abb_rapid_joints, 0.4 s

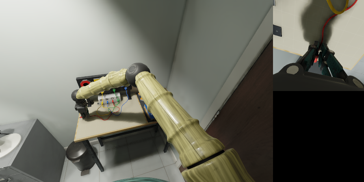R joints 100 -12 54 68 -66 -54 -25, 759 325 49, 7 9 -99, -99 -10 -7, 11. Torso joints 757. Camera 136 -11 756, 78 -11 -62, -14 -99 0
MoveAbsJ [99.6,-12.3,54.1,67.9,-66.2,-53.9,-25.0], vmax, fine, tool0;
g_MoveTo 11.3;
Set_torso [757.0];

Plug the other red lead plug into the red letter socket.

MoveAbsJ [109.2,-11.4,46.3,79.5,-76.4,-33.7,15.5], vmax, fine, tool0;
g_MoveTo 0.0;
